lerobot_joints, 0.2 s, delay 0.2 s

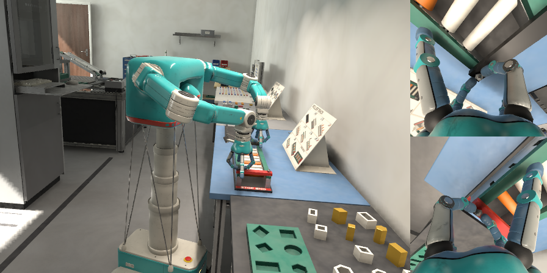R joints 63 55 -73 102 77 -78 43, 448 -242 77, 1 1 -100, 95 30 1, 16, tips 0 -15 110, 91 0 113, 0 15 110, -90 0 113. L joints 68 47 -77 100 -102 78 -95, 445 182 76, 0 0 -100, -95 -30 0, 16, tips 0 15 110, 89 0 114, 0 -15 110, -91 0 113. Torso joints 483. Base. Camera 696 -1468 559, -30 91 -27, 94 33 6
{"right_j1.pos": 63.2, "right_j2.pos": 54.9, "right_j3.pos": -72.7, "right_j4.pos": 102.1, "right_j5.pos": 77.1, "right_j6.pos": -78.4, "right_j7.pos": 42.7, "right_grip.pos": 13, "right_thumb_x.pos": 0.0, "right_thumb_y.pos": -14.7, "right_thumb_z.pos": 110.0, "right_index_x.pos": 90.7, "right_index_y.pos": 0.0, "right_index_z.pos": 113.3, "right_middle_x.pos": 0.0, "right_middle_y.pos": 14.6, "right_middle_z.pos": 109.8, "right_ring_x.pos": -90.3, "right_ring_y.pos": 0.0, "right_ring_z.pos": 113.3, "left_j1.pos": 68.5, "left_j2.pos": 46.6, "left_j3.pos": -77.3, "left_j4.pos": 99.8, "left_j5.pos": -102.2, "left_j6.pos": 78.3, "left_j7.pos": -95.5, "left_grip.pos": 12, "left_thumb_x.pos": 0.0, "left_thumb_y.pos": 14.5, "left_thumb_z.pos": 109.8, "left_index_x.pos": 88.9, "left_index_y.pos": 0.0, "left_index_z.pos": 114.4, "left_middle_x.pos": 0.0, "left_middle_y.pos": -14.6, "left_middle_z.pos": 110.0, "left_ring_x.pos": -90.7, "left_ring_y.pos": 0.0, "left_ring_z.pos": 113.4, "t1.pos": 483.5, "forward.pos": 0.0, "left.pos": 0.0, "turn_left.pos": 0.0}

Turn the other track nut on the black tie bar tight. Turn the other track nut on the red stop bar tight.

{"right_j1.pos": 65.1, "right_j2.pos": 55.2, "right_j3.pos": -75.2, "right_j4.pos": 101.6, "right_j5.pos": 78.6, "right_j6.pos": -76.7, "right_j7.pos": -8.2, "right_grip.pos": 9, "right_thumb_x.pos": 0.0, "right_thumb_y.pos": -11.3, "right_thumb_z.pos": 111.4, "right_index_x.pos": 96.0, "right_index_y.pos": 0.0, "right_index_z.pos": 108.6, "right_middle_x.pos": 0.0, "right_middle_y.pos": 12.0, "right_middle_z.pos": 111.3, "right_ring_x.pos": -95.8, "right_ring_y.pos": 0.0, "right_ring_z.pos": 108.9, "left_j1.pos": 65.9, "left_j2.pos": 45.8, "left_j3.pos": -73.6, "left_j4.pos": 99.8, "left_j5.pos": -104.2, "left_j6.pos": 81.4, "left_j7.pos": -45.4, "left_grip.pos": 10, "left_thumb_x.pos": 0.0, "left_thumb_y.pos": 13.0, "left_thumb_z.pos": 110.3, "left_index_x.pos": 96.0, "left_index_y.pos": 0.0, "left_index_z.pos": 108.7, "left_middle_x.pos": 0.0, "left_middle_y.pos": -12.3, "left_middle_z.pos": 110.0, "left_ring_x.pos": -95.9, "left_ring_y.pos": 0.0, "left_ring_z.pos": 108.4, "t1.pos": 483.5, "forward.pos": 0.0, "left.pos": 0.0, "turn_left.pos": 0.0}
